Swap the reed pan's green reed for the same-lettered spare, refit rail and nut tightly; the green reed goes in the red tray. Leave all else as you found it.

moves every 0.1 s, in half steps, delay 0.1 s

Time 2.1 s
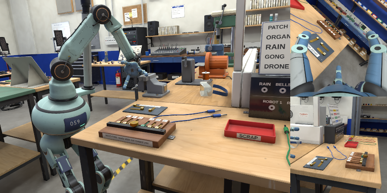C514 R475541532500518402400496499142t500418647i571541647m429541647e436458563

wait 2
B500498502
B500495504
B500493506
B500492508
B500490511
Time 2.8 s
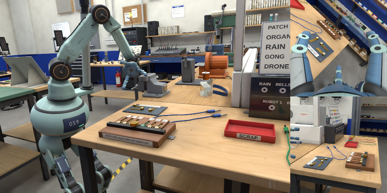C514 R474541532501518402400496498142t500418647i571541647m429541647e435458562

B500487512
B500485514
B500483516
B500482518
B500480519
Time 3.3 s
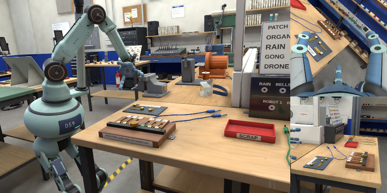C514 R469541531507518402400496492142t500418647i571541647m429541647e429458559

B500478521
B500476523
B500474525
B500473526
B500472527
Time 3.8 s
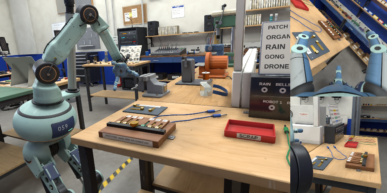C514 R462541528515518403401496484142t500418647i571541647m429541647e420458553

B500470529
B500469530
B500467532
B500466533
B500465534
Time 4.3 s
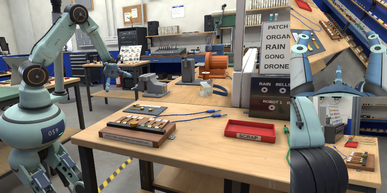C514 R452541524526518405404496473142t500418647i571541647m429541647e408458544

B501464535
B501463535
B500462536
B500461537
B501461538
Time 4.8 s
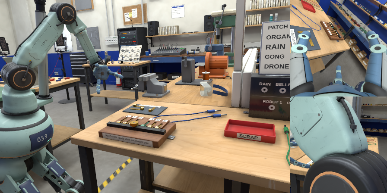C514 R442541517539518410409496460142t500418647i571541647m429541647e396458531

B501461538
B501460538
B500460538
B500460538
B501460539
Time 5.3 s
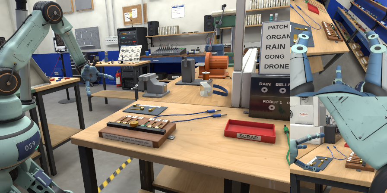C514 R432541508552518416415496447142t500418647i571541647m429541647e384458516

B501460539
B501460539
B500460538
B500460538
B500461537
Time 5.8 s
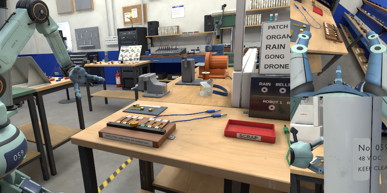C514 R422541497565518426425496434142t500418647i571541647m429541647e373458495

B501463536
B501463536
B501464535
B500465534
B500465533
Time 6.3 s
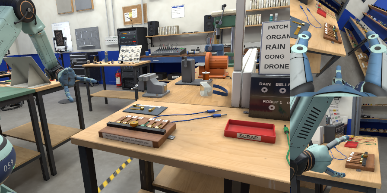C514 R417541488573518434434496425142t500418647i571541647m429541647e368458481

B500466532
B500468531
B500470530
B500471528
B500472526
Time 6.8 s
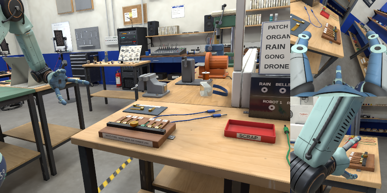C514 R412541478581518444443496418142t500418647i571541647m429541647e365458465

B500473525
B500475524
B500478522
B500480520
B500481519
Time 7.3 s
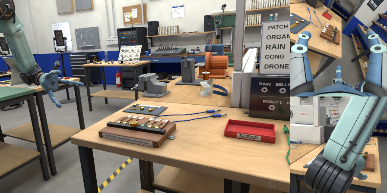C514 R409541470585518451451496413142t500418647i571541647m429541647e363458453

B500482517
B500484515
B500487513
B500489510
B500491509
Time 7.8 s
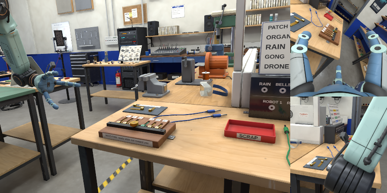C514 R408541465588518456456496410142t500418647i571541647m429541647e363458445

B500493507
B500495505
B500497503
B500498502
B501497505
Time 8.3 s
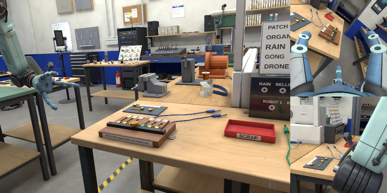C514 R408541463589518458458496409142t500418647i571541647m429541647e363458442

B503493512
B506487520
B508483528
B510479535
B512475541
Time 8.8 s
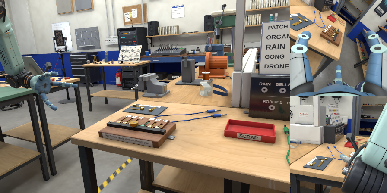C514 R407541462592518464465496407142t500418647i571541647m429541647e364458438

B513472546
B515470551
B516467556
B517465559
B518465560
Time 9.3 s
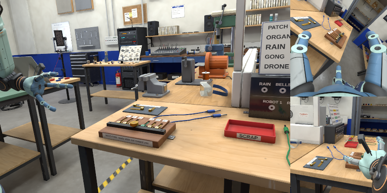C514 R406541459597518483483496402142t500418647i571541647m429541647e368458428

B518465560
B518464560
B518465559
B517466557
B516468554
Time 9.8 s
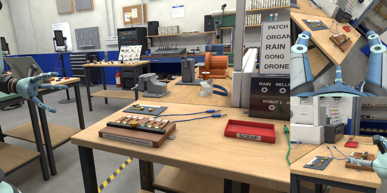C514 R406541455598518505506496400142t500418647i571541647m429541647e376458416

B514471550
B513473545
B511476540
B509480533
B508484527
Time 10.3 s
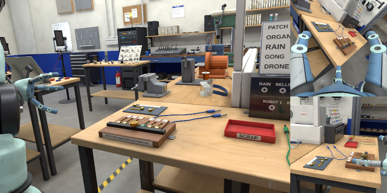C514 R406541452596518522523496403142t500418647i571541647m429541647e384458408

B505489518
B503494511
hold
hold
hold
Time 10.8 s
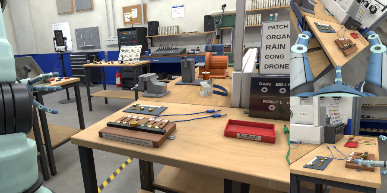C514 R406541452595518527528496404142t500418647i571541647m429541647e387458406

hold
hold
hold
hold
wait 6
R509498506510502512500t500502500i498499500m502499500
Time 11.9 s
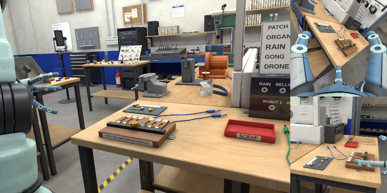C514 R406541452595518527528496404142t500418647i571541647m429541647e387458406

R519498510520506526500t500512500i490494500m510494500
R530496514532510538500i490494500m510494500
R539492519542516548500t500510499i491495499m509495499
R545488521548526558500t500506499i491495499m509495499
R551484522555534563500t500505500i490495500m510495500
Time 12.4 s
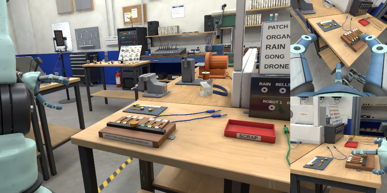C514 R413541455588541525514529405120t500432646i559534647m441534647e397451401

R555482522559540564500t500505500i489494500m511494500
R556480518562546562500t500507500i489494500m511494500
R556478517560552560500t500508500i490494500m510494500
R558476515558556558500t500509500i490494500m510494500
R559476513558562558500t500509500i490494500m510494500
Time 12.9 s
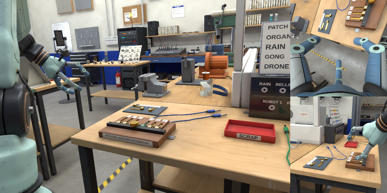C514 R428537461564573525448565444088t500442646i543525647m457525647e417440384

R559476511559566556500t500509500i490494500m510494500
R559476509557570553500t500508500i490494500m510494500
R560478505555572553500t500512500i490494500m510494500
R561482501553576553500t500512500i496497500m504497500
R561486499552578550500t500512500i496498500m504498500
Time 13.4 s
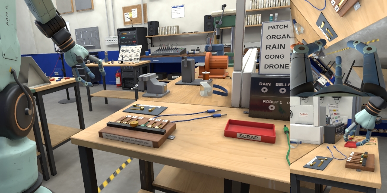C514 R443531464541585534409533525055t500458647i528516647m472516647e425436367

R560490497550580550500t500505500i499499500m501499500
R558494493547582552500t500510497i484491494m516491494
R559500491545584553500t500504500i499499500m501499500
R557506488543586551500t500503501
R554508484541588550500t500510497i490495496m510494496
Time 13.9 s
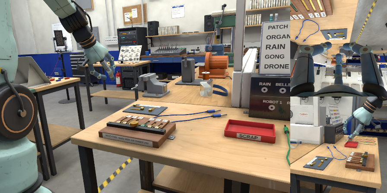C514 R460530463530584545457470585035t500471646i521512645m479512645e423435360

R553512479539590552500t500501501i503502501m497502501
R551512477539590552500t500498501
R549514475537590552500
R546516470533590551500
R543520465529592552500
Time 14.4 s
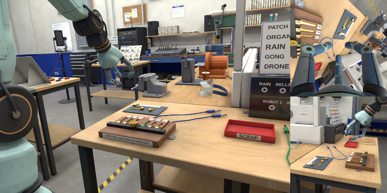C514 R474533457530581550552442563041t500472646i524514646m476514646e421435360

R540522463523594553500
R535522464517592552500
R532526461511592551500
R528528458505590552500
R522530457497590550500
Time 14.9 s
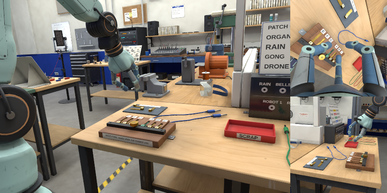C514 R483540446528589537596477483042t500471647i525514647m475514647e423435364

R516534458489590547500
R512538459484588542500
R506540458482588539500
R499540463482580531500
R495536471484570521500
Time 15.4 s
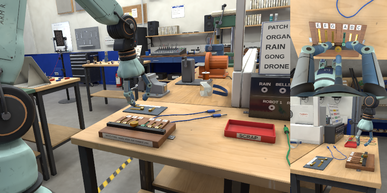C514 R486550434508599510554504416042t500471647i525514647m475514647e431438374

R494530479489556514500
R493522484492540509500
R496512491495520503500
hold
R500500500500500500500
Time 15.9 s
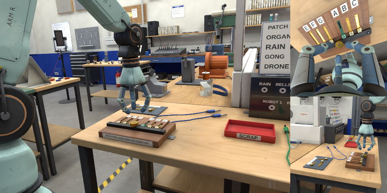C514 R484556429500600500518500402042t500471647i525514647m475514647e436440379

hold
R500502500t500501500i499500500m501500500
R497514495500502500500t500505499i493496498m507496498
R494528491t500501500i499500500m501499500
R492538490502504502500t500507498i492495497m508495497
R494544491t500499501i502501501m498501501
R497540495500502500500t500498501
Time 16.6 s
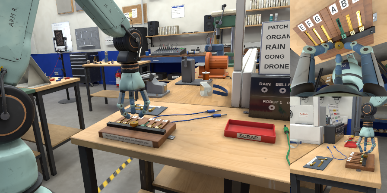C514 R483561427499600500516500401033t500475646i521512646m479512646e437441381

R498532498
R500516500
hold
hold
R500500500500496500500t500505500i496497500m505498500
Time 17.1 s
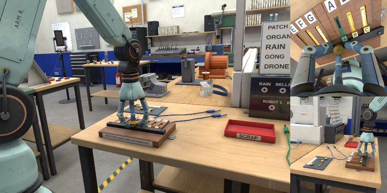C514 R483568427499600500515500401037t500473647i523513647m477513647e440442384

R500500500500492500500
R500500500500490500500t500506500i495497500m505497500
R500500500500480500500t500505500i495498500m505497500
R500500500500446500500t500505500i495498500m505497500
R500500500500410500500t500504498i495497497m505497497
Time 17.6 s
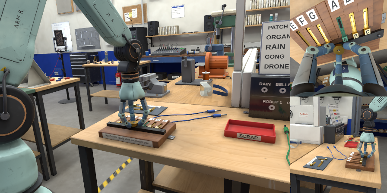C514 R483568427499600500530500405026t500480647i519511647m481510647e440442384

R500500500500394500500t500509495i489491493m513494493
R500500500500390500500t500514492i482487489m519490489
R500500500500388500500t500515493m520490489
R500498500500390500500m519491489
R502498500500390500500
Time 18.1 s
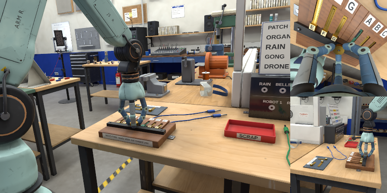C514 R483568427499600500594501465023t500481646i517510646m483509646e440442384

R502498500500390500500
R500498500500390500500m519491490
R500498500500390500500
R500498500500390500500
R500498502500390500500
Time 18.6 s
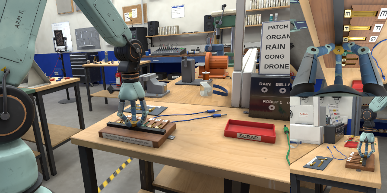C514 R483568427499600499577501563023t500481646i517510646m483510646e440442384

R500498502500388500500
R500498500500392500500
R500498500500392500500
R500498500500390500500
R500498500500390500500
